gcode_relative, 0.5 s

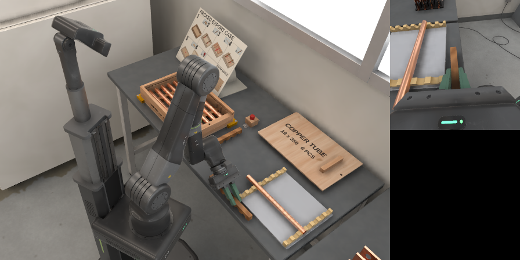R 312 200 30, 70 -34 -63, -43 -90 0, 17. Base. Camera 545 -618 1225, -32 63 -70, 88 47 3

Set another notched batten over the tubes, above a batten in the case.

G91 G1 X-46.1 Y40.1 Z68.4 A0.1 B0.1 C8.1 S0.0
